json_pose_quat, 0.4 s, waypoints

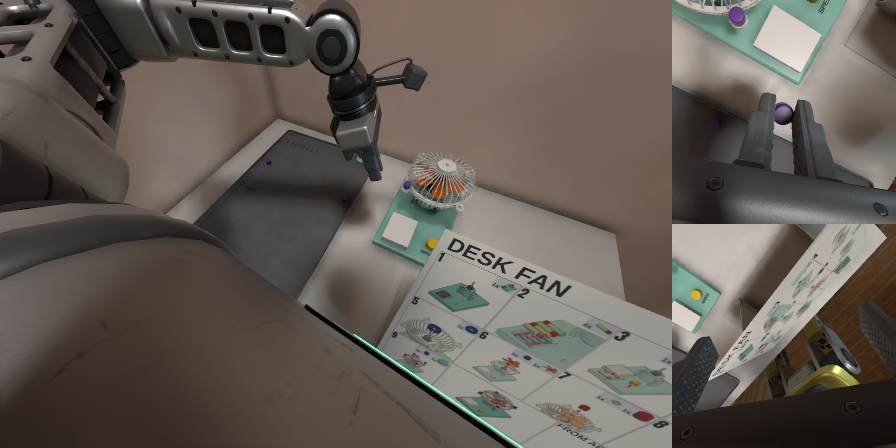R 325 -270 456, 0 0 -100, -58 -82 0, 110. L 403 140 214, 12 -35 -93, -94 -35 1, 15. Base. Head 32 57. Camera 99 37 511, 46 29 -84, 53 -85 0
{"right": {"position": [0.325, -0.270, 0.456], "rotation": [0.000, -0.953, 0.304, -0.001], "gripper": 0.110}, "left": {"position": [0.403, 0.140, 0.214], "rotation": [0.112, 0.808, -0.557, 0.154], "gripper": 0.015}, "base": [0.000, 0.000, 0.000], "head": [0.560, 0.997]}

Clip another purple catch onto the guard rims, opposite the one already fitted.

{"right": {"rotation": [0.001, -0.953, 0.304, -0.001]}, "left": {"position": [0.497, 0.066, 0.214], "rotation": [0.092, 0.861, -0.470, 0.170], "gripper": 0.000}}
